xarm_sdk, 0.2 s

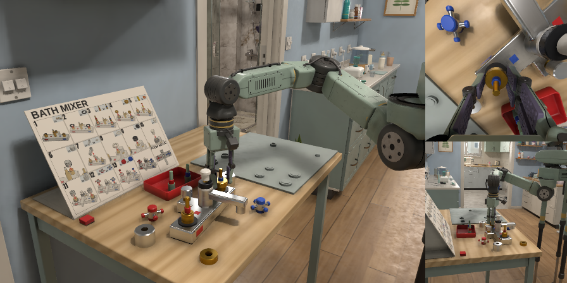R 674 43 72, 0 0 -100, 73 68 0, 37. Base. Camera 366 866 495, 35 -87 -34, -93 -38 0
arm.set_servo_cartesian([673.9, 42.6, 71.8, -179.9, -0.1, 133.2])
arm.set_gripper_position(264)
base.move(0.0, 0.0, 0.0)

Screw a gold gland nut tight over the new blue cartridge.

arm.set_servo_cartesian([674.7, 40.6, 71.8, -179.9, -0.1, 131.6])
arm.set_gripper_position(197)
